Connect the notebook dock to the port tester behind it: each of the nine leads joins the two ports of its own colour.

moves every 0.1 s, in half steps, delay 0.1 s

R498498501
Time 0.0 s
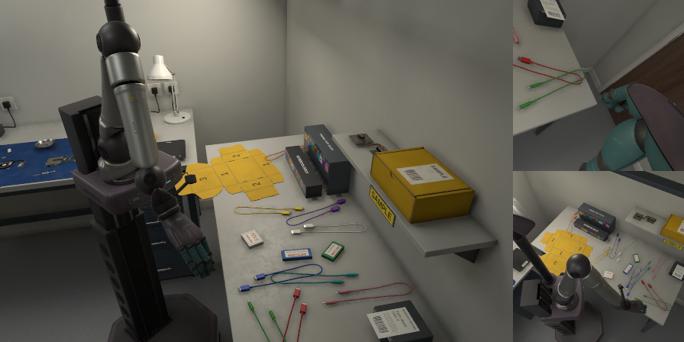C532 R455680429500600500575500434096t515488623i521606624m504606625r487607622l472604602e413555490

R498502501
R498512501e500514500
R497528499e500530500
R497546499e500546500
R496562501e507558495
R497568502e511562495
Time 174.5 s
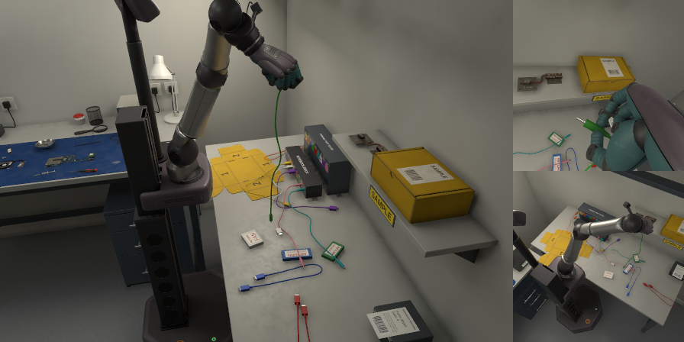C532 R516587485514595529591500458000t518536606i519556607m507546563r490543556l478542551e463594544

hold
hold
hold
hold
hold
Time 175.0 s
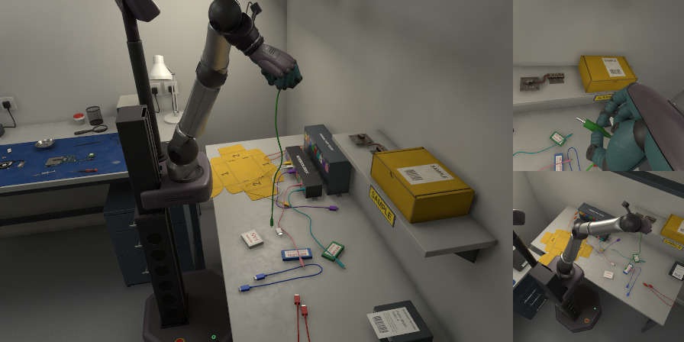C532 R516588485514594530591500458000t518536606i519556607m507546563r490543556l478542551e462594545

hold
hold
hold
hold
hold
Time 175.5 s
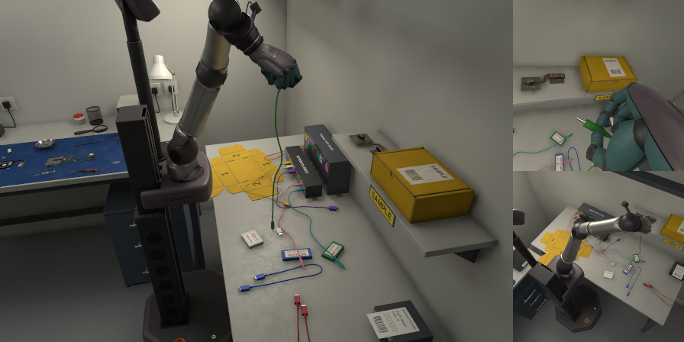C532 R516588486514594530591500458000t518536606i519556607m507546563r490543556l478542551e462594546

hold
hold
hold
hold
hold
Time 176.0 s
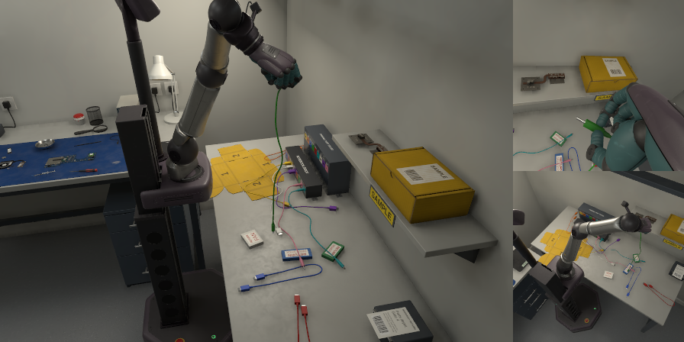C532 R516588486514594530591500458000t518536606i519556607m507546563r490543556l478542551e462594546

hold
hold
hold
hold
hold
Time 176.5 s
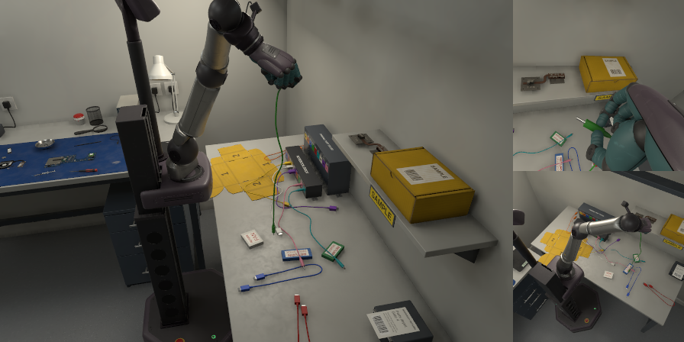C532 R516588486514594530591500458000t518536606i519556607m507546563r490543556l478542551e462594546

hold
hold
hold
hold
hold
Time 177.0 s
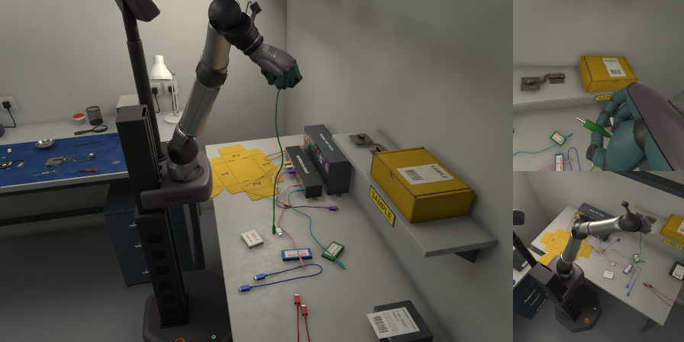C532 R516588486514594530591500458000t518536606i519556607m507546563r490543556l478542551e462594546

hold
hold
hold
hold
hold
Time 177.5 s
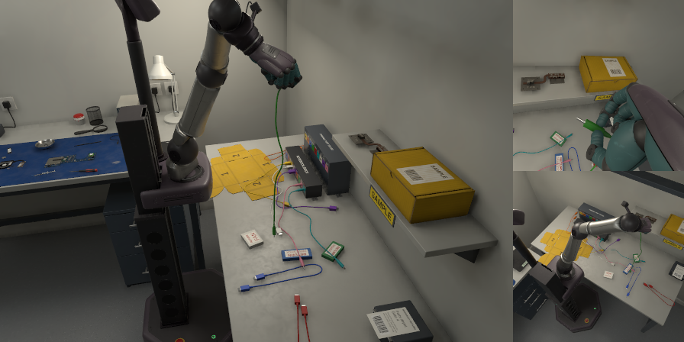C532 R516588486514594530591500458000t518536606i519556607m507546563r490543556l478542551e462594546

hold
hold
hold
hold
hold
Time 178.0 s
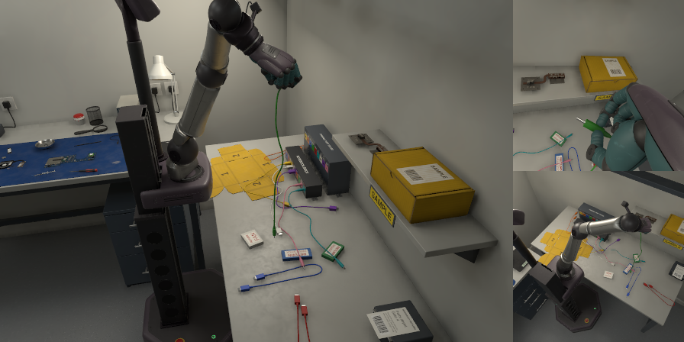C532 R516588486514594530591500458000t518536606i519556607m507546563r490543556l478542551e462594546

hold
hold
hold
R495504511502498499500
R491512523502494499500
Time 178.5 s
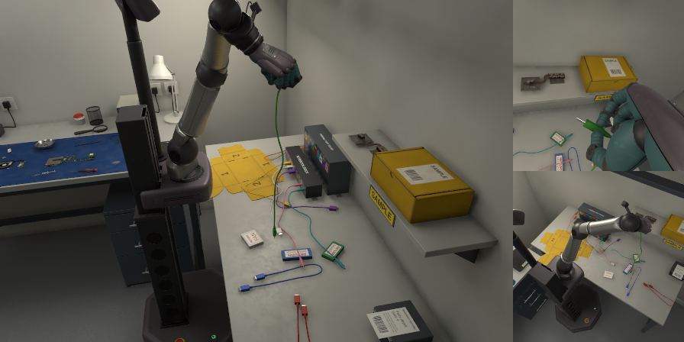C532 R516588486514594530591500458000t518536606i519556607m507546563r490543556l478542551e462594546

R484524547505488497500
R477536569508484497500
R472548594511478495500
R468556605512476497500t500506498i502493496e408464595
R469554596512476497500t500507497i502492495e397466573
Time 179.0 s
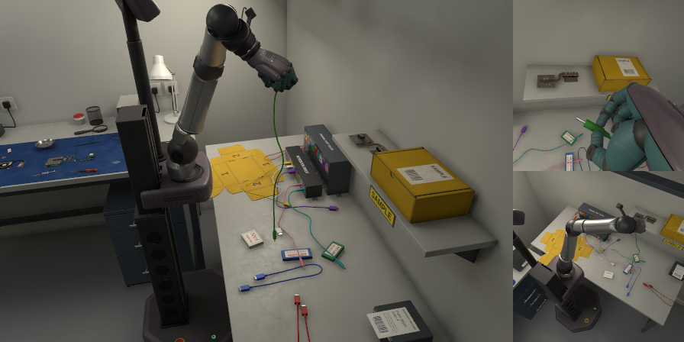C532 R514592495513593534594500465000t518536606i519556607m507546563r490543556l478542551e458590557

R474546579509480499500t500509496i502490494e401474546
R479536561507484500500t500511495i501489493
R485532552507486500500t501512494i501488492e421488515
R486530551507486500500t501511494i499490493e439492517
R484536557509486499500t502506497i499493496m500500499e477500537
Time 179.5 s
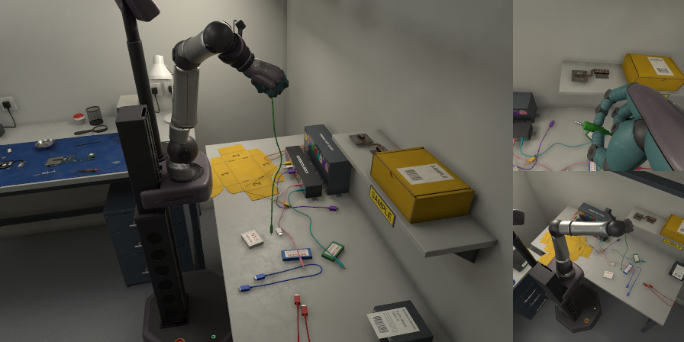C532 R509601511510590542597500477000t517536606i522555608m507546563r490543556l478542551e439585567

R482540568509484499500t501505497i499494496e512508560
R479544580509480499500t502505497
R475548595511478498500
R469556606513474498500m500500501
R465564616513472498500t501507497i502493496e531530595
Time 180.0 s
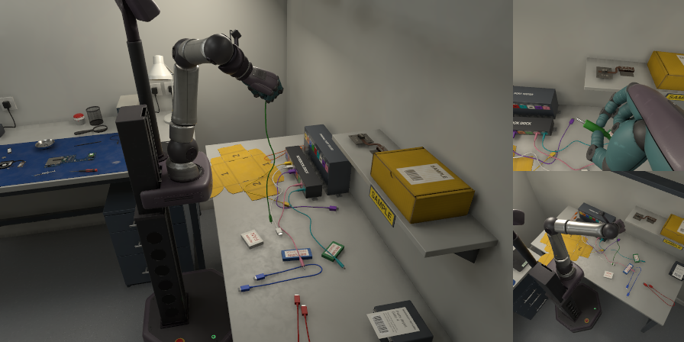C532 R505609525505588548599500488000t518536606i519556607m507546562r490543556l478542551e440587578

R466568620514472500500t501509496i502492495e512530591
R466574620513476501500t501510495i502490494e497532592
R469580618512480499500t501511494i502489492e476532589
R473588616507486500500t501513493i502487491e472538594
R475594612e477548601
